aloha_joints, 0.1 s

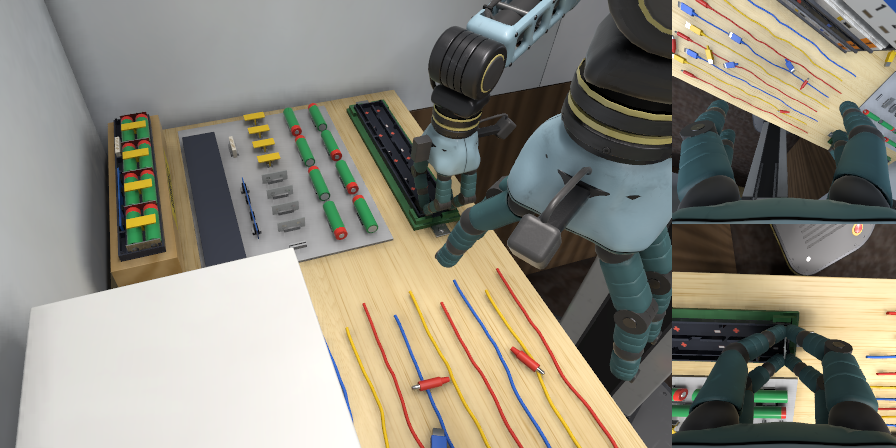R joints -41 11 7 121 13 -81 -63, 213 -302 34, 0 0 -100, 46 89 0, 0, tips 19 -4 130, 19 8 130, -19 6 130, -19 -6 130. L joints 79 -2 -87 71 -101 89 -17, 457 -84 268, 0 0 -100, 0 -100 0, 112, tips 19 66 131, 19 -66 131, -19 -66 131, -19 66 131. Torso joints 862. Base. Camera 716 -43 561, -51 -46 -73, -68 73 0
[1.380, -0.035, -1.527, 1.234, -1.768, 1.556, -0.305, 1.00, 0.019, 0.066, 0.131, 0.019, -0.066, 0.131, -0.019, -0.066, 0.131, -0.019, 0.066, 0.131, -0.715, 0.187, 0.129, 2.118, 0.225, -1.414, -1.098, 0.00, 0.019, -0.004, 0.130, 0.019, 0.008, 0.130, -0.019, 0.006, 0.130, -0.019, -0.006, 0.130, 0.862, 0.000, 0.000, 0.000]

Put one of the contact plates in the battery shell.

[1.380, -0.035, -1.527, 1.233, -1.768, 1.556, -0.305, 1.00, 0.019, 0.066, 0.131, 0.019, -0.066, 0.131, -0.019, -0.066, 0.131, -0.019, 0.066, 0.131, -0.716, 0.187, 0.129, 2.116, 0.224, -1.409, -1.099, 0.00, 0.019, -0.003, 0.130, 0.019, 0.006, 0.129, -0.019, 0.005, 0.129, -0.019, -0.004, 0.129, 0.862, 0.000, 0.000, 0.000]
